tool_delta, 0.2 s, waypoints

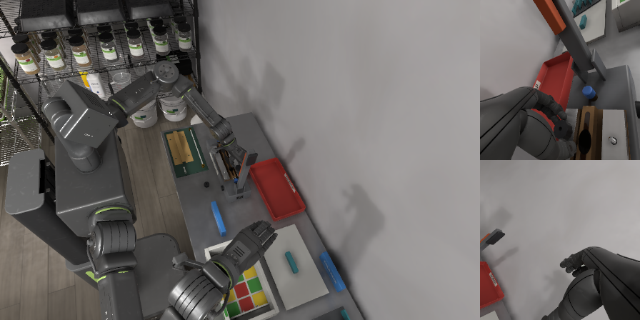R 67 636 243, 33 87 38, 57 -50 65, 81, tips 13 -10 103, 18 89 104, 3 90 105, -11 90 102, -24 88 86. L 61 1045 734, -2 100 1, -89 -2 45, 30, tips 12 -18 104, 20 -61 105, 6 -61 106, -8 -33 52, -18 -33 48. Base. Camera 1978, 5 80 59, 100 -7 0

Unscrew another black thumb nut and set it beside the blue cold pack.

R500500500 L498499499501500544505t501504501i500500500m500500500r499499503l500500500 B500500500
